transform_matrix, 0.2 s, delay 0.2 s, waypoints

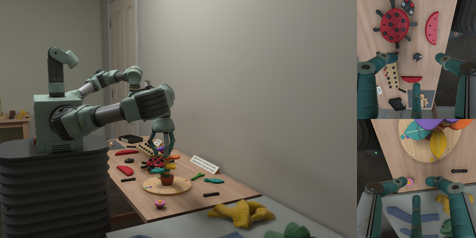R 404 -246 198, 0 0 -100, 79 -61 0, 41, tips 0 -29 147, 24 14 147, -25 14 147. L 427 201 266, 0 0 -100, -84 -55 0, 81, tips 0 48 147, 42 -24 146, -42 -24 147. Base. Camera -71 -1409 549, 42 89 -17, 91 -42 1
right matrix: 0.610 0.792 -0.002 0.404 0.792 -0.610 0.002 -0.246 0.000 -0.002 -1.000 0.198; gripper: 0.041; thumb: 0.000 -0.029 0.147; index: 0.024 0.014 0.147; middle: -0.025 0.014 0.147
left matrix: 0.546 -0.838 0.001 0.427 -0.838 -0.546 0.002 0.201 -0.001 -0.002 -1.000 0.266; gripper: 0.081; thumb: 0.000 0.048 0.147; index: 0.042 -0.024 0.146; middle: -0.042 -0.024 0.147
base: 0.000 0.000 0.000

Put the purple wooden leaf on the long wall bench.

right matrix: 0.769 0.640 -0.004 0.453 0.640 -0.769 0.001 -0.159 -0.002 -0.003 -1.000 0.248; thumb: 0.000 -0.029 0.146
left matrix: 0.550 -0.835 0.001 0.426 -0.835 -0.550 0.002 0.201 -0.001 -0.001 -1.000 0.266; index: 0.042 -0.024 0.147; middle: -0.043 -0.024 0.147
